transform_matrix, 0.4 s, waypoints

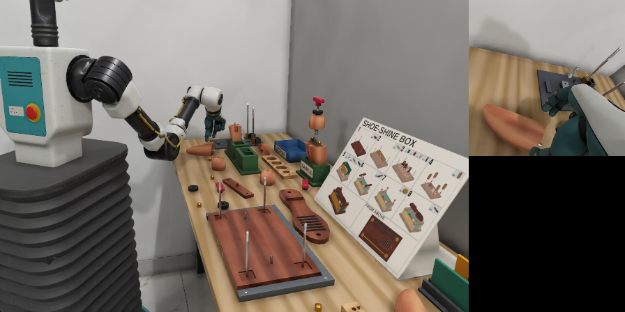R 642 -194 84, -2 18 -98, 99 12 0, 56, tips 15 11 124, 23 82 125, 7 82 125, -10 40 66, -21 39 60. Base. Camera -782 -846 536, 88 33 -33, 35 -94 -1
matrix: -0.116 0.993 -0.017 0.642 0.977 0.117 0.177 -0.194 0.178 0.004 -0.984 0.084; gripper: 0.056; thumb: 0.015 0.011 0.124; index: 0.023 0.082 0.125; middle: 0.007 0.082 0.125; ring: -0.010 0.040 0.066; little: -0.021 0.039 0.060
base: 0.000 0.000 0.000

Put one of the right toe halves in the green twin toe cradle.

matrix: -0.105 0.994 -0.020 0.640 0.979 0.107 0.173 -0.193 0.174 -0.002 -0.985 0.022; thumb: 0.015 0.010 0.124
